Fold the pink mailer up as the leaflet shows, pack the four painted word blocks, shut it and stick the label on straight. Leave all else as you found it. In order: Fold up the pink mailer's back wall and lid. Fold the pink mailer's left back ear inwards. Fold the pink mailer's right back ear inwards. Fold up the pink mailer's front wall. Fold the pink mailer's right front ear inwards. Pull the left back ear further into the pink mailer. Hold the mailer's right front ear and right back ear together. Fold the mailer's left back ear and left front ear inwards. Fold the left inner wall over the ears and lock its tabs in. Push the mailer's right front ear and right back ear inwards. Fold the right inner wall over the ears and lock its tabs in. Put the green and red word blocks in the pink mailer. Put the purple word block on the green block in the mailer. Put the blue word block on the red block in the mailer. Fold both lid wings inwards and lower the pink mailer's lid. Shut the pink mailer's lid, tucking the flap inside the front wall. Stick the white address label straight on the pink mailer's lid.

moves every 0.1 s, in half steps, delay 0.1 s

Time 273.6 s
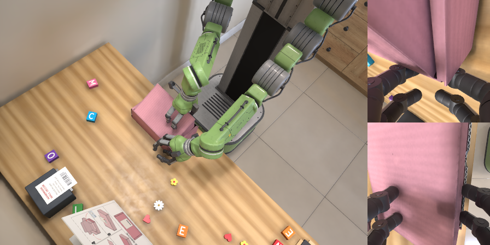C563 R528762385491599492570512570071t518459647i518546647m482545647r482459646e557706463 L512775356439577520548556432017t518516647i518484647m482484647r482516646e599706400

hold
R500500504i500491500
Rt500502500i500496500m500496500r500505500
Rt500501500i500499500m500499500r500503500 Li500500499
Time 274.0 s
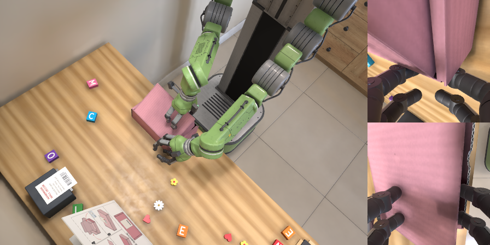C563 R527762385491599491570512570064t518461646i518541647m482541646r482461646e557706464 L512775356439577520548556432017t518516647i518484647m482484647r482516646e600706400

R502504504500500500500t500500501i500501500m500500501r500502501
R503512506491502509500t500499500i500501500m500501500r500501500
R505522509480502520500
R510528513475502525500r500499500
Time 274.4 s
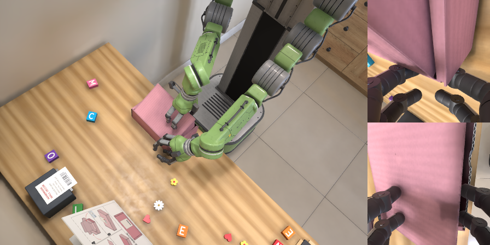C563 R528764385485598485570521568068t518460646i518544647m482544646r482461646e560711468 L512776356439577520548556432016t518516647i518484646m482484647r482516646e599706400

R512526513477500525500t500499500i500499500m500499500 Li500501500
R507516509486500516500
hold
Ri500501500 Li500500501
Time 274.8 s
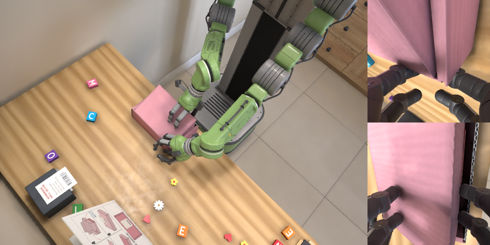C563 R529766386474593475567536565068t518459646i518543646m482543646r482459646e564719476 L512775356439577520548556432016t518517647i518485646m482484647r482516646e599706400

Lt500499500
R500506504500500500500m500501500r500500501
R503502512506500495500t500497501i500503501m500502501r500497501
R506498517511500489500t500494500i500505500m500505500r500493500
